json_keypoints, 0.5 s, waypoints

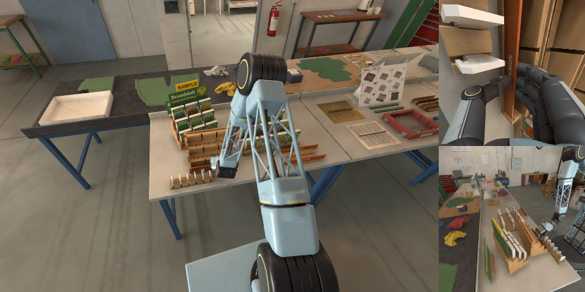R 713 -11 47, 68 -4 -74, 73 -7 68, 4, tips 0 -14 175, 30 13 179, 0 13 179, -30 13 179. Base. Camera 16 181 982, 66 -19 -73, -28 -96 0
{"arm": {"points": [631.9, -5.6, 135.4, 704.2, -9.9, 39.0, 721.6, -11.6, 55.1], "thumb": [0.0, -14.0, 174.7], "index": [30.3, 12.8, 178.9], "middle": [0.0, 13.0, 179.0], "ring": [-30.3, 12.9, 179.2]}, "base": [0.0, 0.0, 0.000]}

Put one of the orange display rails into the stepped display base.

{"arm": {"points": [631.9, -5.8, 133.9, 702.4, -9.9, 35.7, 724.3, -12.1, 56.1], "thumb": [0.0, -17.9, 174.7], "index": [30.3, 16.4, 178.8], "middle": [0.0, 16.7, 178.7], "ring": [-30.3, 16.5, 178.9]}}
